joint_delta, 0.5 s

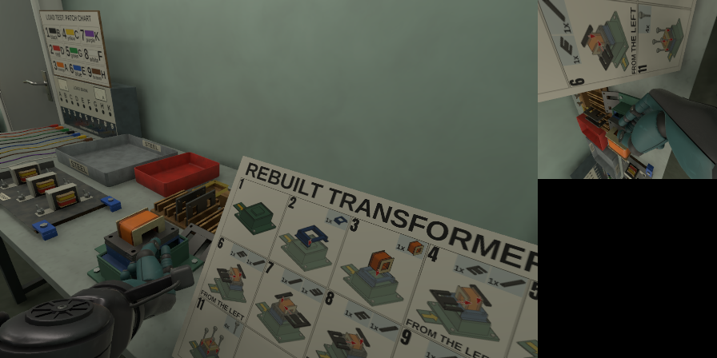R joints 45 81 81 63 -79 67, 617 -261 116, 66 74 12, 29 -10 -95, 4, tips 16 38 122, 24 58 122, 6 57 123, -9 31 78, -18 32 70. Torso joints 633. Base. Camera 416 -563 402, 79 45 -42, 53 -84 8

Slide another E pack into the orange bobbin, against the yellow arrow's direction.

R475535499508559092542t499477500i500522501m500523500r500500499l500500501 B500500500
